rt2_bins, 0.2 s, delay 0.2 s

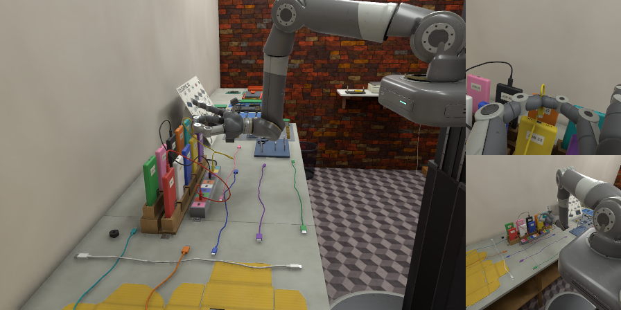R 714 -256 1012, 99 12 10, 10 -98 15, 0, tips 0 -14 158, 30 126 156, 0 5 161, -30 127 155. Base. Camera 583 951 1338, 0 -94 -34, -100 1 -1

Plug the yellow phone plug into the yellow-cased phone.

0 128 128 128 128 129 129 255 128 128 128 128 128 128 128 128 128 128 128 128 128 128 128
